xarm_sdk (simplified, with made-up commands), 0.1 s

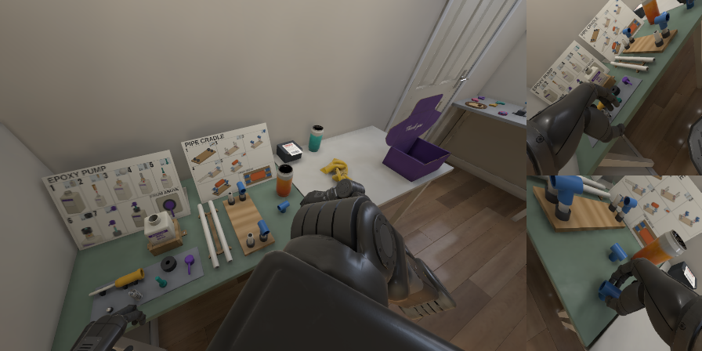R 101 -588 45, 0 0 -100, 100 -4 0, 22, tips 15 30 124, 23 66 125, 5 66 125, -10 40 63, -21 39 57. L 327 24 139, 9 -15 -98, -49 85 -17, 35, tips 15 -22 124, 24 -72 126, 6 -72 125, -10 -40 66, -21 -39 59. Base. Head -59 42. Camera 30 -74 705, 38 -63 -67, -86 -51 0
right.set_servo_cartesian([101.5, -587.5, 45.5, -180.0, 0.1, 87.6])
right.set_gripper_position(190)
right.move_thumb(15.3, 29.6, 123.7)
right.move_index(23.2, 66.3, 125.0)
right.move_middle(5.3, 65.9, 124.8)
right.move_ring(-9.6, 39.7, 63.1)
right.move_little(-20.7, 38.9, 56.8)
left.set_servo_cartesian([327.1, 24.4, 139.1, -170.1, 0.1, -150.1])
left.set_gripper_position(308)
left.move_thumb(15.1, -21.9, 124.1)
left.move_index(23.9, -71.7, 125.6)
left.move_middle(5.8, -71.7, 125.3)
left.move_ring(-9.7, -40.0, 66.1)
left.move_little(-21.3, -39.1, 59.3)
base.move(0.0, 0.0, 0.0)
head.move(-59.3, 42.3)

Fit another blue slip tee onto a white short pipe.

right.set_servo_cartesian([101.0, -587.1, 52.3, -180.0, 0.1, 87.6])
right.set_gripper_position(56)
right.move_thumb(19.2, 65.1, 107.8)
right.move_index(20.7, 46.2, 118.1)
right.move_middle(4.9, 47.0, 117.0)
right.move_ring(-9.6, 39.8, 60.8)
right.move_little(-20.1, 39.9, 54.5)
left.set_servo_cartesian([327.1, 24.5, 139.2, -170.1, 0.0, -150.1])
left.move_thumb(15.3, -21.4, 124.1)
left.move_index(23.7, -72.1, 125.6)
left.move_middle(5.8, -71.6, 125.3)
left.move_ring(-9.8, -40.2, 65.4)
left.move_little(-21.0, -38.9, 58.7)
base.move(0.0, -0.2, 0.0)
